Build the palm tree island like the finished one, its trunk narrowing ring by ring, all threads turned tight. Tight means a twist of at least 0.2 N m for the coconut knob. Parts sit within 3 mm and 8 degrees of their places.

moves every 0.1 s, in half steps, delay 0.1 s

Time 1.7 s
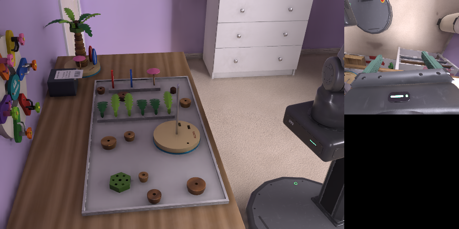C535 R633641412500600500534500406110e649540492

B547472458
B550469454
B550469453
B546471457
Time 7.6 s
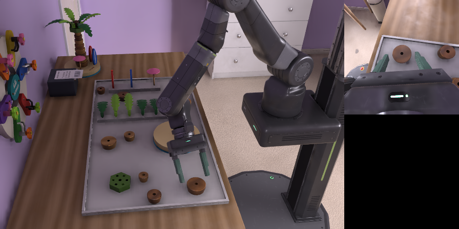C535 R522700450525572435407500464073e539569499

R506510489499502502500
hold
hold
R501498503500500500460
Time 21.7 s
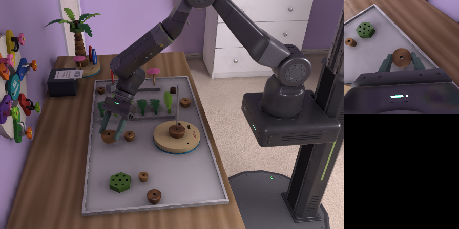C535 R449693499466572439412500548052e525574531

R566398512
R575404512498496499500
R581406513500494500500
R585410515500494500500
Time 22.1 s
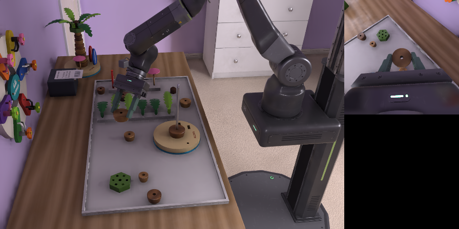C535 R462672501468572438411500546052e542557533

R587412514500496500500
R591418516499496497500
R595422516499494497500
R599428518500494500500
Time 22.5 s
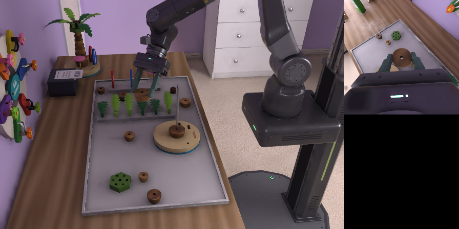C535 R481653504470572437410500543052e565544535

R602438517500496500500
R595462516500496500500
R581488513
R550510508
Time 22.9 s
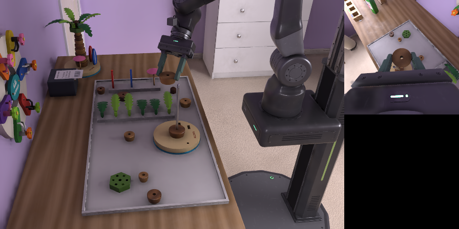C535 R501641507471571436409500541052e589537537

R521522504
R504518500
hold
R502498501500498500500
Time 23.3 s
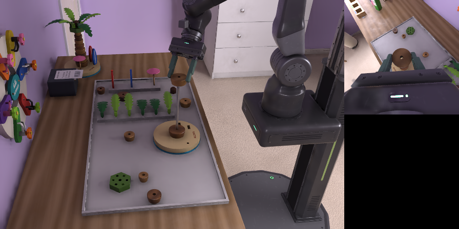C535 R508644509472572436408500540052e592537537

R500498500
R500500500
hold
hold
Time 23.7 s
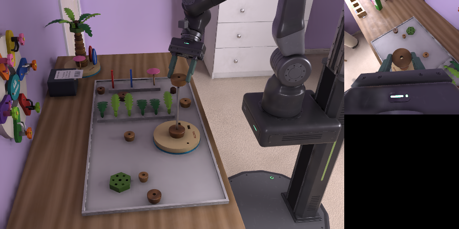C535 R508644509473572436408500539052e592537537

R500502500
R500506500
R500510500
R502510501
R502510501
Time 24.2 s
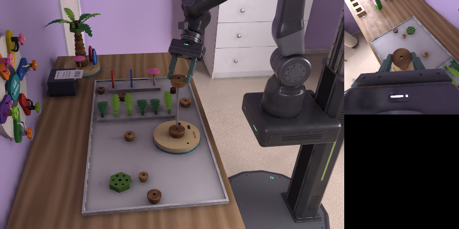C535 R508645509473572436408500539052e590537538

R503510499
R503512499
R503512499
R501512498
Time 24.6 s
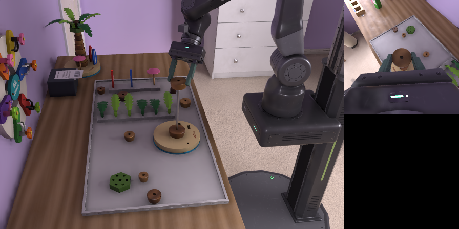C535 R508648509472572436408500539052e589537538

R503508499
R503500499
hold
hold
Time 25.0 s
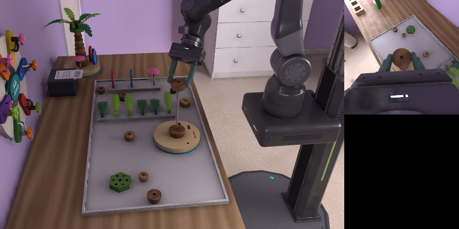C535 R508648509472571436408500539052e588537538

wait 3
R503498499
hold
hold
R501502498
R501506498
R501508498
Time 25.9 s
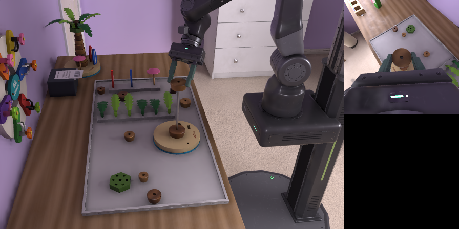C535 R508648509472571436408500539052e588537538

hold
R501500498
hold
hold
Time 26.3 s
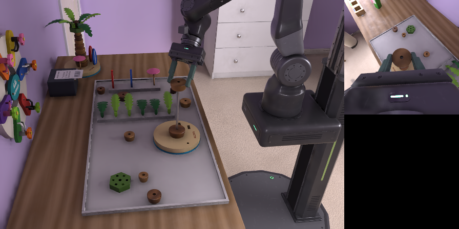C535 R508648509472572436408500539052e588537538

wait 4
R501498498
R501500498
R503504499
R502508501
hold
R500500500
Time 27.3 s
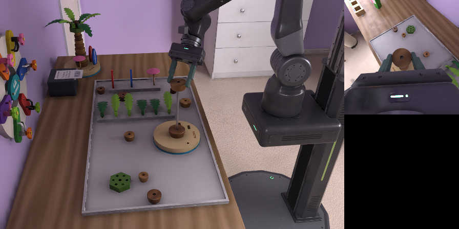C535 R508648508472571435408500539052e587537538

hold
hold
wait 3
R503500499
R504498500
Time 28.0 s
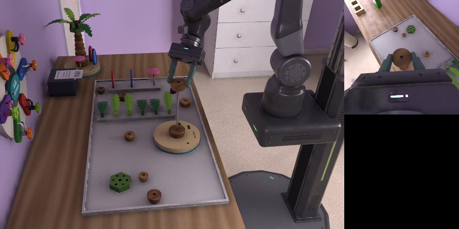C535 R508648508473572436408500539052e588537538

hold
R504502500
R504508500
hold
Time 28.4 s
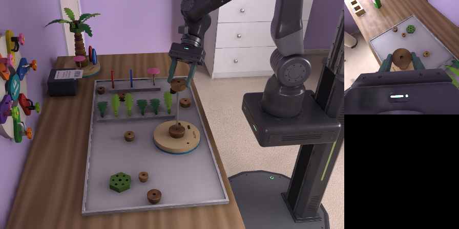C535 R508648509472571436408500539052e588537538

R503500499500500500500
R503500499501500498500
hold
hold
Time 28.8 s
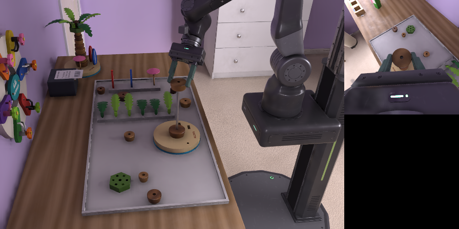C535 R508648509472571436408500540052e588537538

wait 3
R503498499
hold
R502500501
R502506501
R502508501
R500500500500500500500
R500500500501500498500
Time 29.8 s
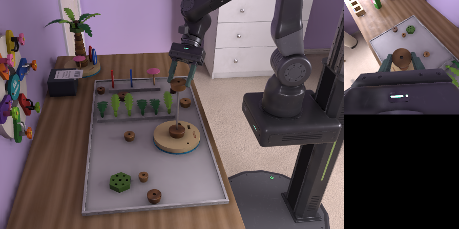C535 R508648509472571435408500539052e588537538

hold
hold
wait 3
R503498499
R505498498
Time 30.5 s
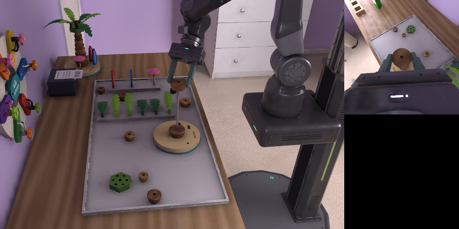C535 R508648509473571436408500539052e588537538

R505500498
R505506498
R505508498
R503500499500500500500
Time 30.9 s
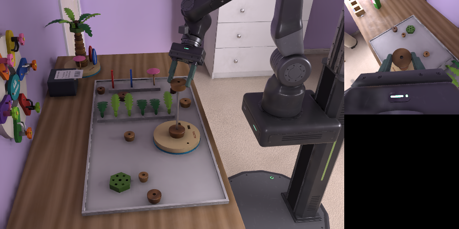C535 R508648509472571436408499540052e588537538

R503500499501500498500
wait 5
R503498499
R502498501
R500500500
R500506500
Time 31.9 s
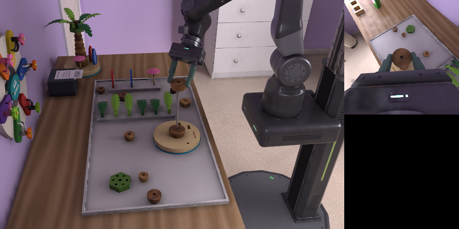C535 R508648509472572436408500540052e588537538

R500508500
R500500500
hold
hold
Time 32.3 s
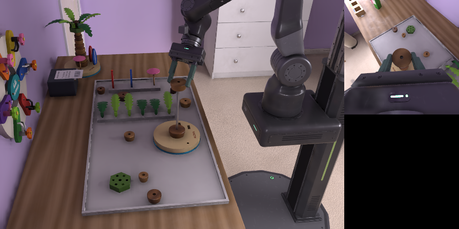C535 R508648509472571436408500540052e588537538

hold
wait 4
R503496499
R503500499
R500506500
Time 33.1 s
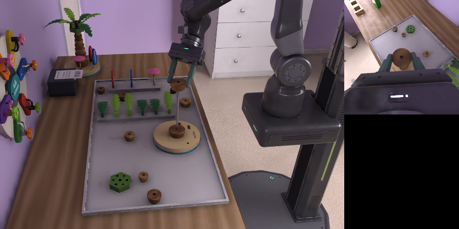C535 R508648509472572436408500540052e588537538

R500508500
hold
R500500500
hold
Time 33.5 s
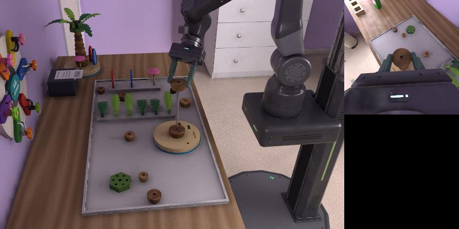C535 R508648509472571435408500540052e587537538

hold
hold
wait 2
R503498499
R504498500
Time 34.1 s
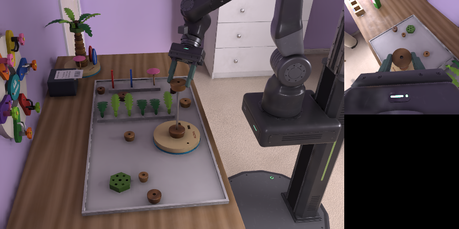C535 R508648509472572436408500540052e588537538

hold
R504504500
R504506500
R504508500
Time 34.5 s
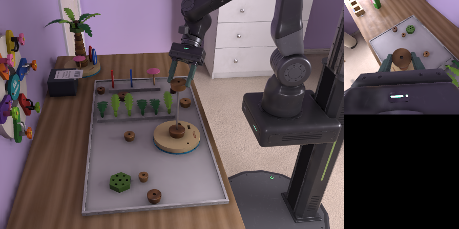C535 R508648509472571436408499540052e588537538

hold
R503500499
hold
hold
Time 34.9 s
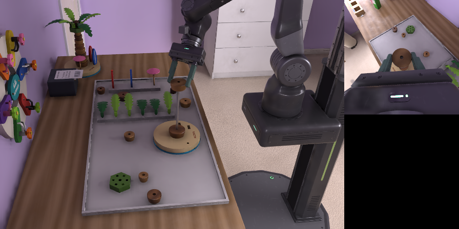C535 R508648509472571436408500540052e588537538

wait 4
R501498498
hold
R500502500
R500506500
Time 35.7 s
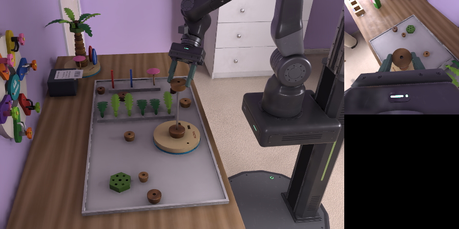C535 R508648508472572436408500540052e588537537

R500508500
R500510500
R500500500
hold
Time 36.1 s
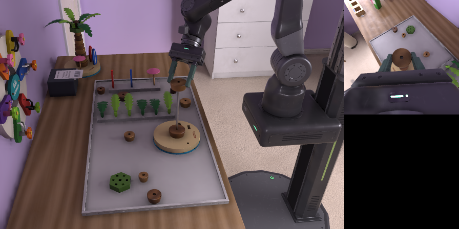C535 R508648509472571435408500540052e587537538

hold
hold
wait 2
R501494498
R501490498
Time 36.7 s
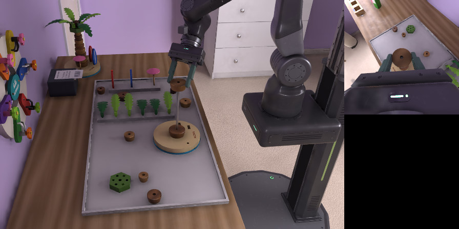C535 R508648509472572436408500540052e588537538

R502490501
hold
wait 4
R498500499
hold
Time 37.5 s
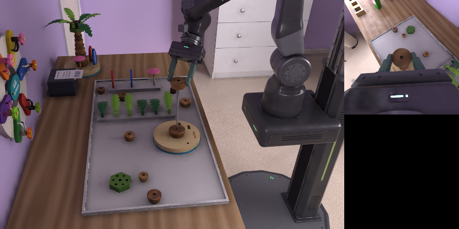C535 R508647509472572436408500540052e589537538

R500500500
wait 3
R502500501
R502504501
R502508501
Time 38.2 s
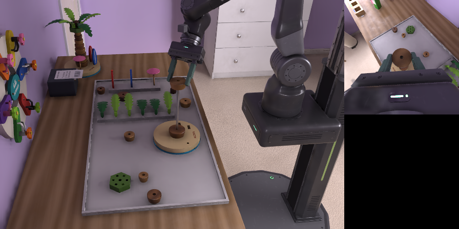C535 R508647509472572436408500540052e589537538

R501510498
R501510498
R502508501
hold
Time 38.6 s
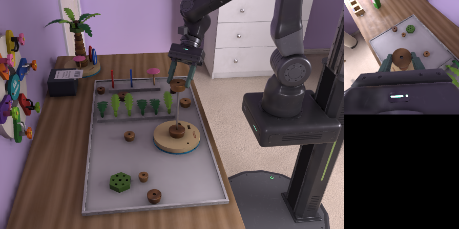C535 R508649508472572436408500540052e587538538

hold
hold
R501526498
R501556498
R500580500
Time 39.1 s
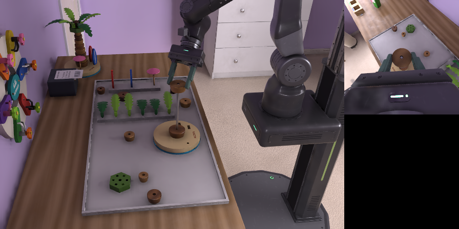C535 R508652509472572436408500540052e585538538

R500588500
R502594501
R502596501
R500596500
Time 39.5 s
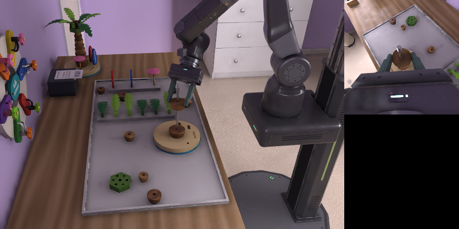C535 R508670509472571436408500540052e566544539

R502590501
R502568501
R503544499500500500511
R503520499
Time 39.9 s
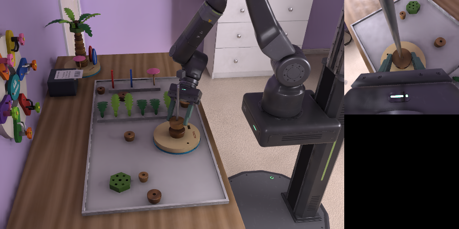C535 R508689509472571436408500540052e546555541

R502506501
hold
hold
hold
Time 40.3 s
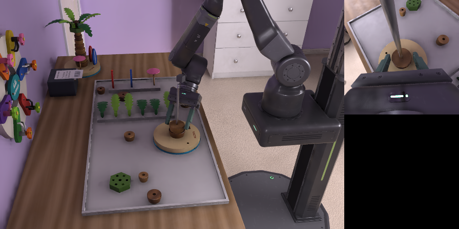C535 R508691509472571436408500540063e543557542

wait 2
R508482515
R513466532500498500500
R510462541500490500500
R496470547503478499500
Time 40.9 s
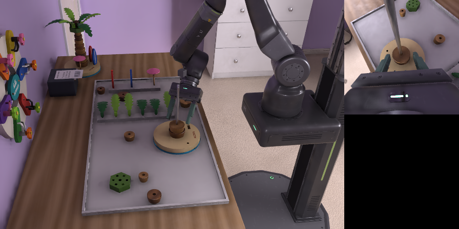C535 R509687513473571435408500539063e547554543

R477474562505458498500
R464476578507440499500
R454478584507430499500
R449480580507426499500
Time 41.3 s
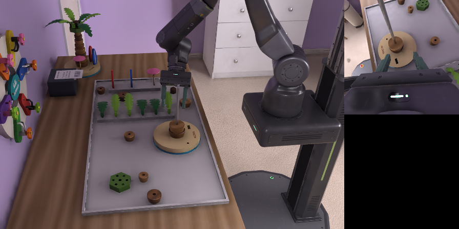C535 R504681527496574433400500505063e548554548

R446484573508424502500
R444486568508424502500
R443490563507424504500
R440492559506424505500
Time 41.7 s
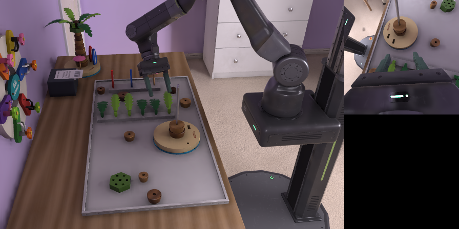C535 R492678543530577445412500452063e536563551

R436494557506422505500
R433496555505422507500
R430500552503424506500
R427502550503424508500
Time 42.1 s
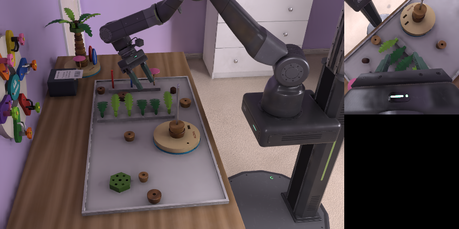C535 R478677556551581471451500413063e523576549

R420508549503424508500
R415516546501422507500
R413532545499424506500
R417546542498426508500
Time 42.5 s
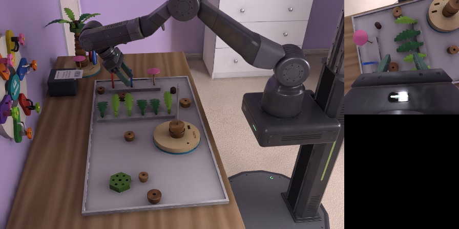C535 R460679567554584502504500400063e513592545

R442560537498434508500
R468566531499446506500
R492556520500462504500
R503538511498476504500
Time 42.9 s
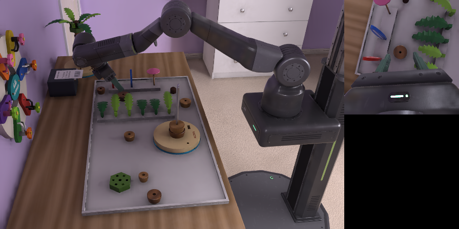C535 R450691575546586523545500411063e506605542

R505516503
hold
hold
R504500497
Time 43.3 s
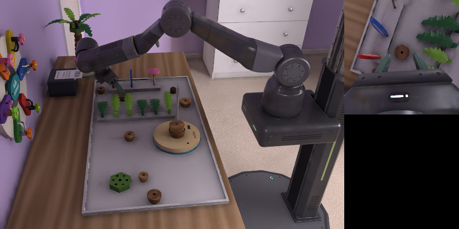C535 R450694576543587525551500414063e507604542

hold
hold
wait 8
R509516505
R518532509
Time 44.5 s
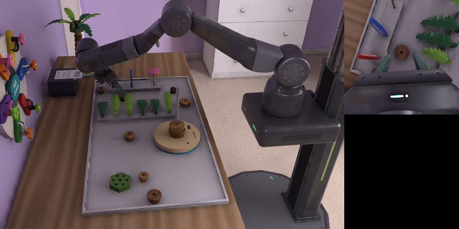C535 R450695576543587525551500414063e507604542

R520536510
R516526508
R509514505
hold
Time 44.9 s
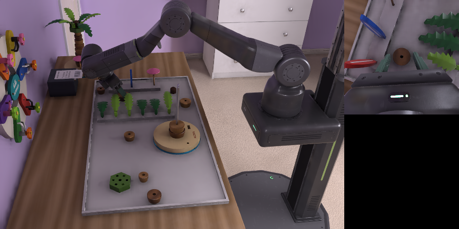C535 R454702578543587525551500414063e506605543

hold
R503498499500498500460
R503498499500498500460
R503498499500500500460
hold
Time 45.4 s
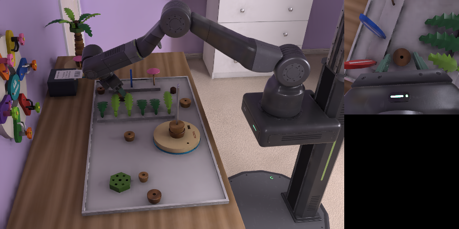C535 R454702578543587526552500415063e506605543

R503498499502500501460
R501498498502500501490
R501500498500500500490
R502500501500500500490
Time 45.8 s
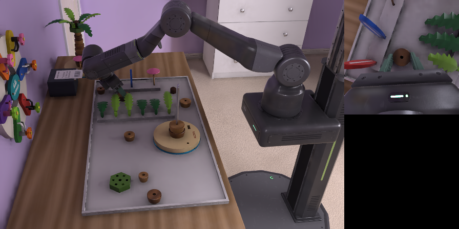C535 R454702578542587526552500414049e506605543

hold
hold
R503500499500500500500
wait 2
R503474499500506500500
R507444495500514500500
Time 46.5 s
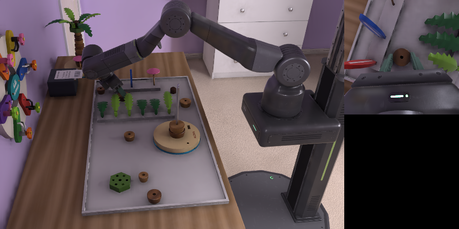C535 R454702578543587526552500414049e506605543

R515412483500532500500
R527396469500550500500
R540390453500566500500
R549394440500574500500
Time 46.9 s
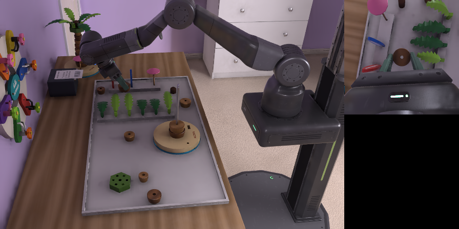C535 R457686575547587516532500405049e510596544

R556404432498576499500
R558414429498578499500
R559422427498580499500
R558428424498580499500
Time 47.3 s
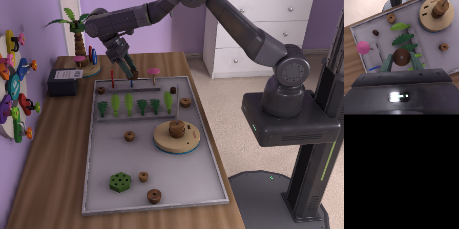C535 R467666561548587489477500403049e522578545

R558436424498580499500
R558440424500580500500
R559442422500580500500
R560446421498578499500
